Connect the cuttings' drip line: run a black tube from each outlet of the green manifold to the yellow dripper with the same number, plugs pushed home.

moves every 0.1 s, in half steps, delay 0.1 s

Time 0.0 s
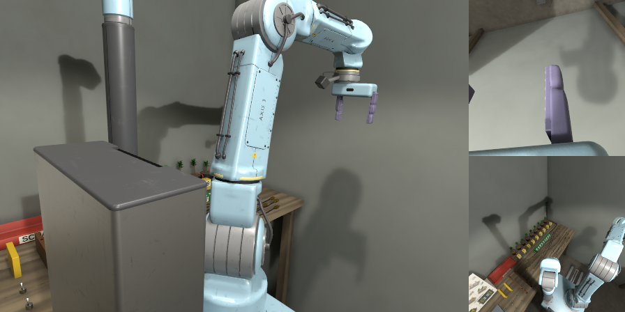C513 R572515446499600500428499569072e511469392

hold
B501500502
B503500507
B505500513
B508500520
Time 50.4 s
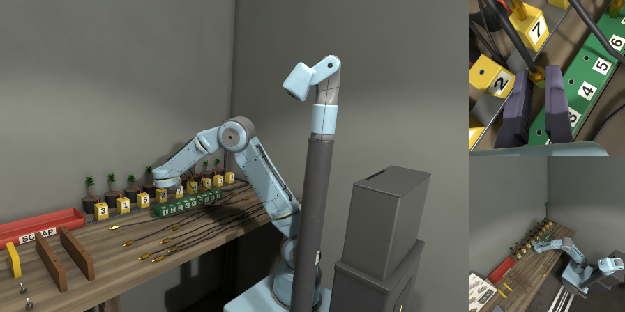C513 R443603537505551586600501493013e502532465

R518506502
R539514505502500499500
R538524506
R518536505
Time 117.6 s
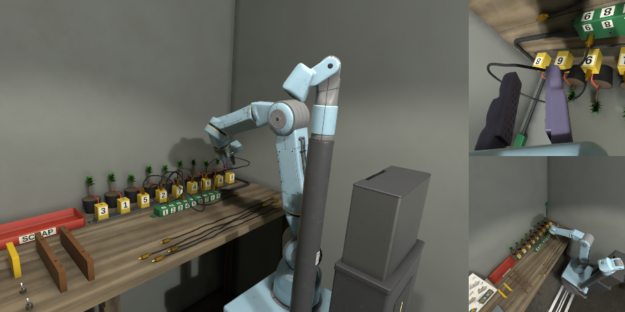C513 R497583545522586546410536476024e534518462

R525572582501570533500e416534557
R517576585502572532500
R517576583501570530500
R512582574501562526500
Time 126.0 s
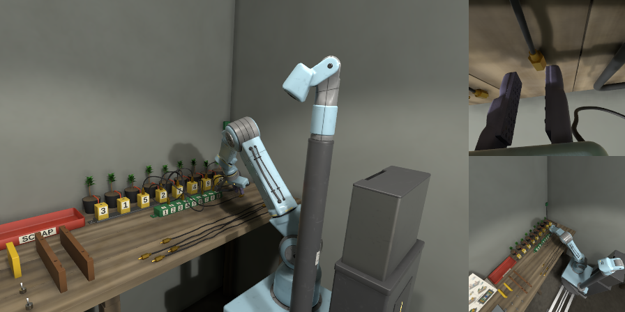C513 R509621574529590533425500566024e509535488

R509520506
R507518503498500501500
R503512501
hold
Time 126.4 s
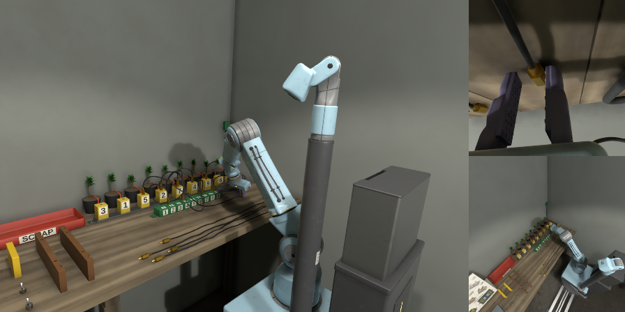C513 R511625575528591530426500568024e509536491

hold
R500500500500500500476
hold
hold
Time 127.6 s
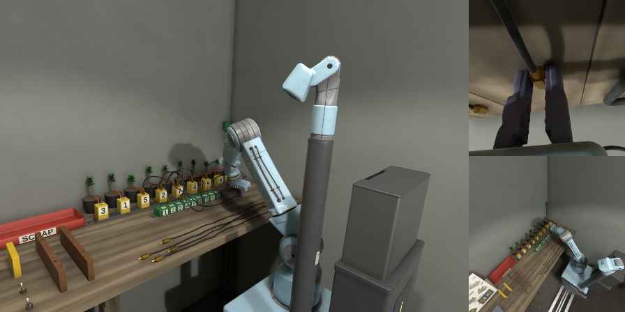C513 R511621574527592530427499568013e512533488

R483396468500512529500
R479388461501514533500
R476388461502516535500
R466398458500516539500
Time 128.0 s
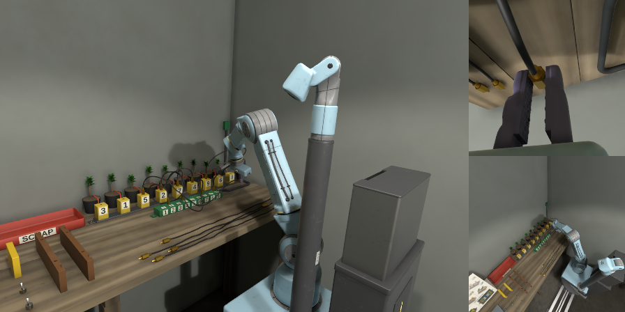C513 R507598567509595529436483575013e527523476

R455410455498518543500
R444438453494518545500
R434464453490518546500
R428484455487518545500
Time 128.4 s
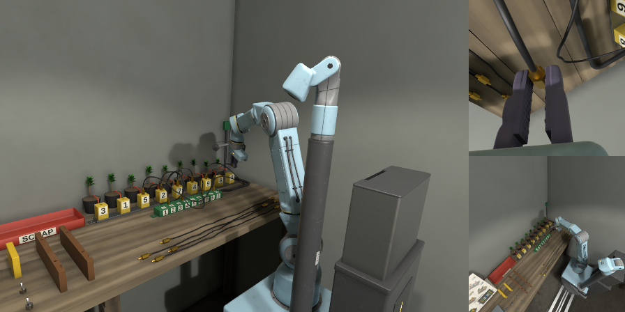C513 R497581557482595527455468583013e537518468

R424494455487518545500
R424498455487518545500
R424498455487516545500
R425500457487516545500
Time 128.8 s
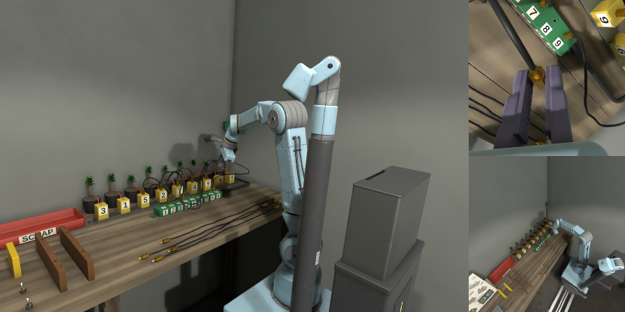C513 R480579546454586521479466592013e541517464

R426502458487516545500
R434512467485514542500
R444522475482514541500
R458536488481510540500e490506524
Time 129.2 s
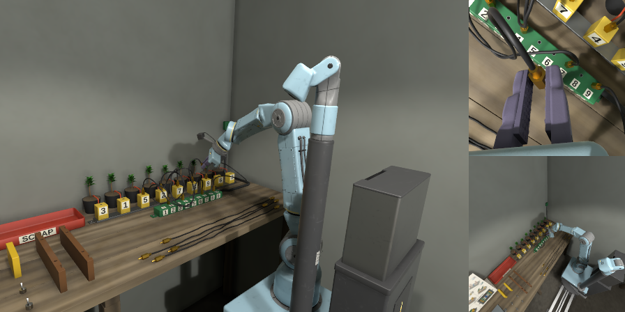C513 R465580538431570519500474597013e541517464

R469546497481508537500
R473556504480508535500
R473566504477506537500
R478568510481506532500
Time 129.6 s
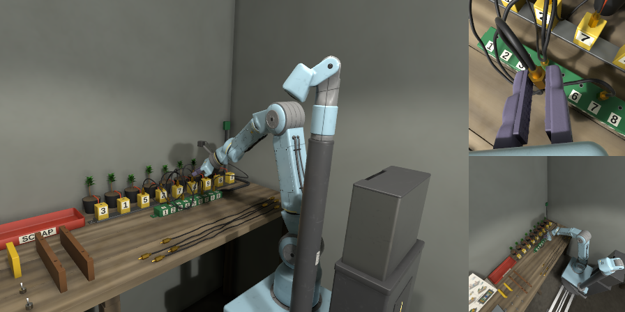C513 R458590536415551514511492599013e535520473

R483564514489504520500
R488548508
R495522503
hold
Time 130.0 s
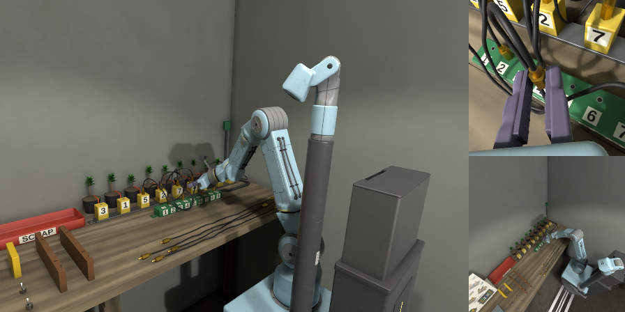C513 R455602539410541512514501599013e527524481

hold
R496508522
R495518542497500499500
R496532537
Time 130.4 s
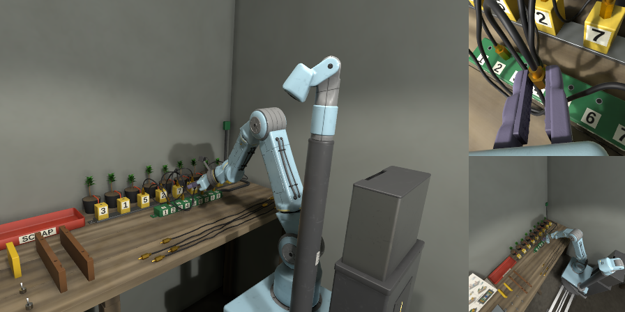C513 R454603542410542512514501599013e525526484

R500538517
R499536506
R501526502
R502518499
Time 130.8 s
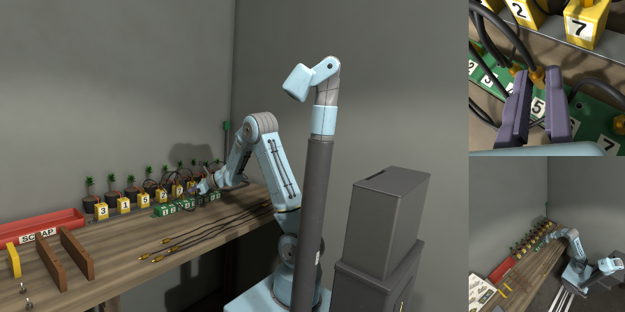C513 R453611545410542512514502599013e521529489

R500518500
R500520500
R499526498499498496500
R499532498500498493500
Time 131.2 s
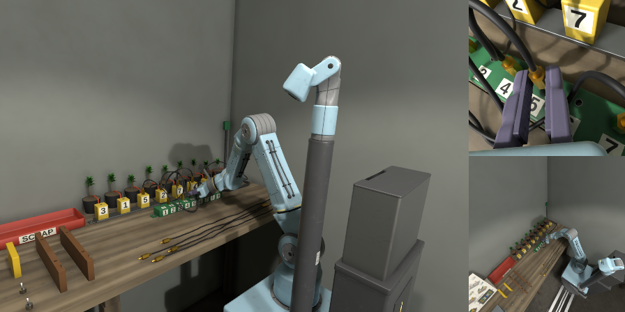C513 R454613545410541512514502599013e520531491

R499536498
R499538498
R497538499
hold
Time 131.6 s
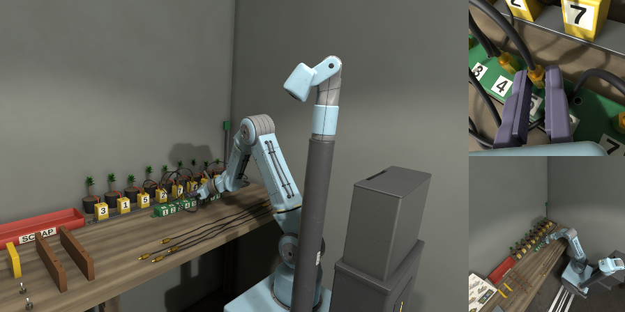C513 R454615545409540512514502599013e519532492

R497528499499500491500
hold
hold
R499514498499500496500
R499502498501500497500
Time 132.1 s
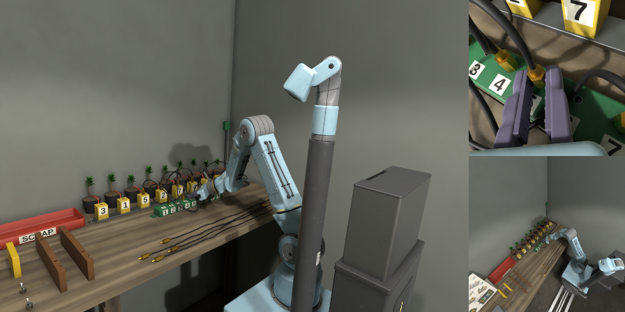C513 R454616545409541512514502599013e519532492

R499498498
hold
hold
hold
R500500500498500501511
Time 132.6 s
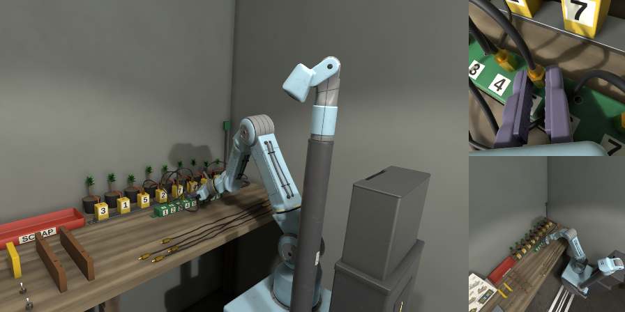C513 R454616545410542512514501599013e520531491

hold
R499502498
hold
R503498498
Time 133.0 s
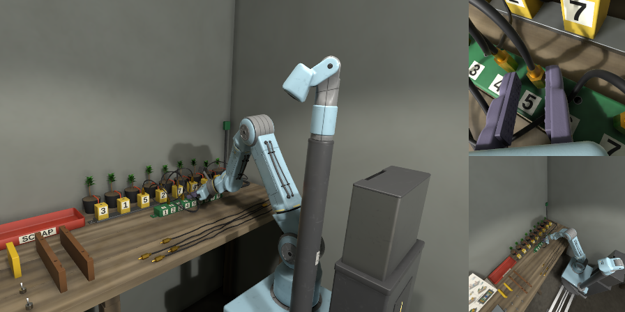C513 R454615546410541512514502599024e520531491

R522484500
R542460498
R551428497502500499500
R549404494504500495500
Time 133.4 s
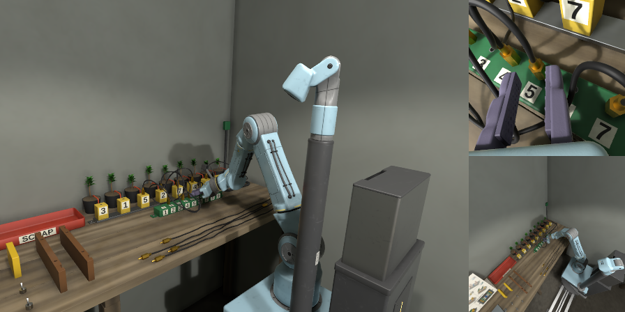C513 R460609545410542512514502599024e527526486

R540390487508498490500
R533388485510498486500
R540394487513498477500
R554406495518496469500
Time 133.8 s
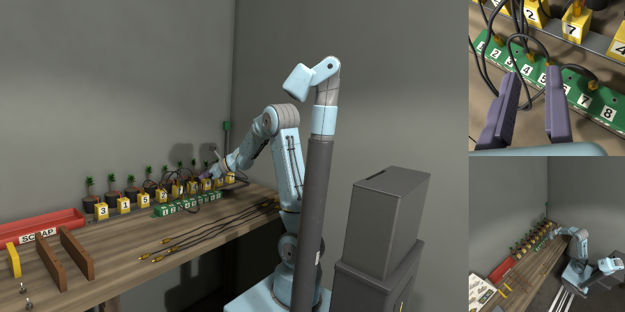C513 R469585543414549514512494599024e542518470

R571438508520490462500
R582476522520486455500
R590506533521484452500
R594520535521484449500
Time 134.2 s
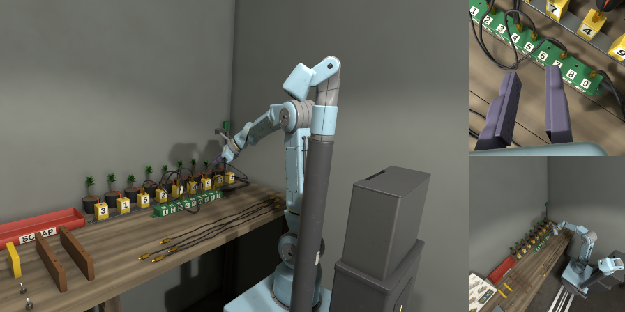C513 R485574546430569517500476597024e549516464

R595526537520484448500
R595526537520484448500
R596528539520484448500
R595526540520484450500
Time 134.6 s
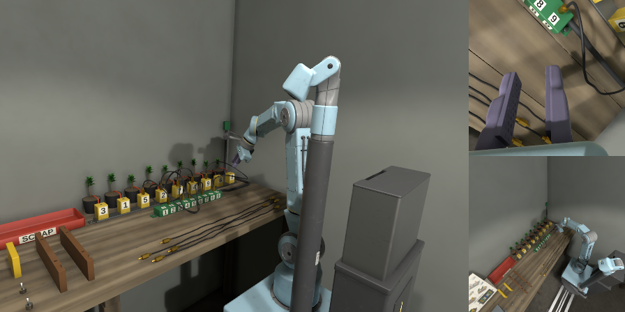C513 R506579554458588524476464590024e549516466

R591530538518482449500
R590538536516482446500
R580548528512482446500
R571562522506480445500
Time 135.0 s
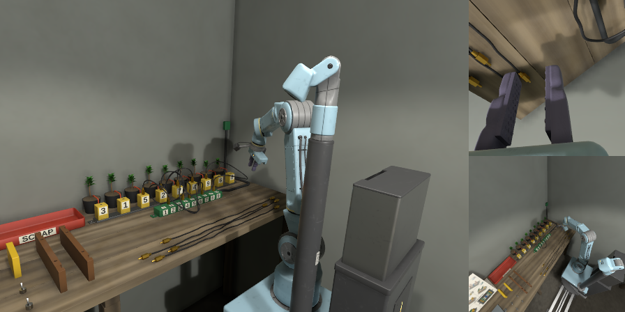C513 R525585563489593534451465580024e547517469

R557576517502480446500
R549588512499480445500
R543594510495482450500
R542596508495486457500
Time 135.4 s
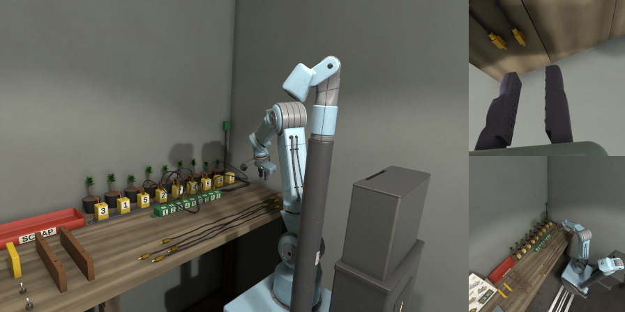C513 R538601567521590537430487570024e538520477

R533584506496492473500
R524564503
R516540502
hold
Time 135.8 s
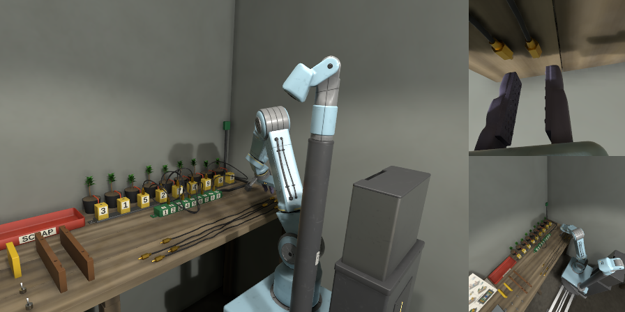C513 R544617568533587537426500567024e531524484

hold
hold
R507514507499502498496
R516524516501504497494
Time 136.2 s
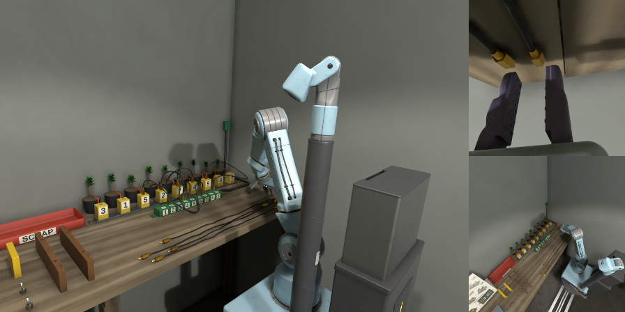C513 R545619569534587537426500567023e530525486

R514526517
R510520510500502500500
R506518505
R502516503
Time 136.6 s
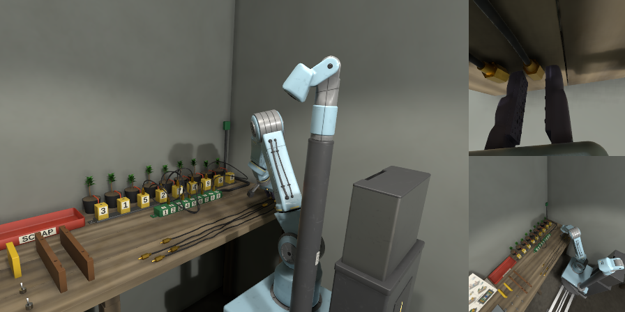C513 R548624572535586536427501569018e528528490

R501510502
hold
hold
R500502500500500500482
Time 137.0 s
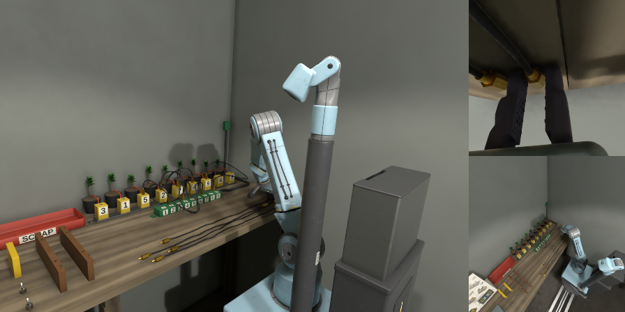C513 R548625572535586536427500569018e527528491

hold
hold
hold
hold
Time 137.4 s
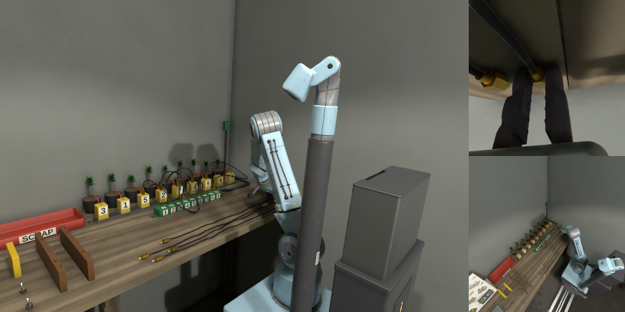C513 R548625572535586536427500569013e527528491

hold
hold
hold
R495478503501502504500
R487454506501506512500
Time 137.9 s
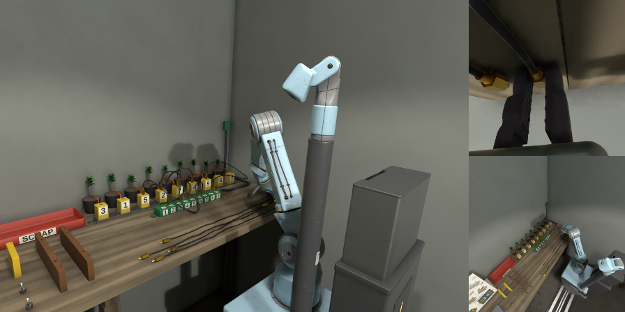C513 R548625572535587536427500569013e528527490

R477450513501512526500
R463458520501516538500
R458460524500516543500
R455458523501518545500
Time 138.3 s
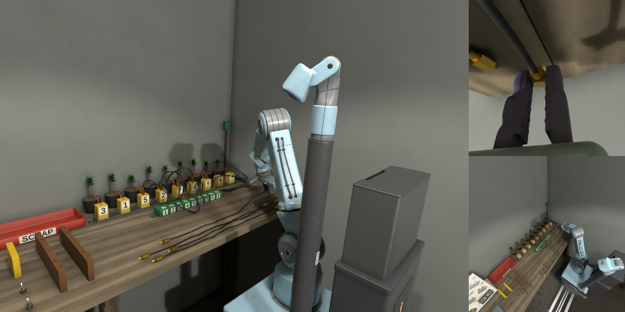C513 R541614575519592534436485575013e537524488

R456460525500518543500
R454458524501518545500
R456460525501518545500
R455462526499518544500
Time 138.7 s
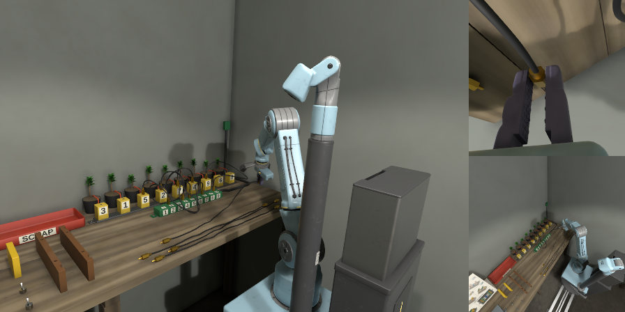C513 R531605580492594533455467583013e543523489

R451470528496518544500
R449478528493516543500
R447488529489516544500
R445496530486516543500
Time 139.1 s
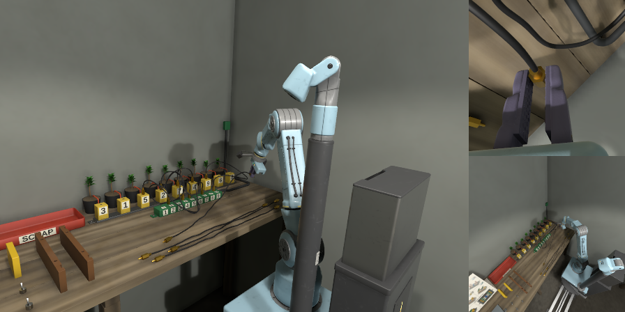C513 R520599586466589532480460589013e545526495

R444502531483514543500
R442502532483514543500
R442504532482514541500
R443504529482514541500
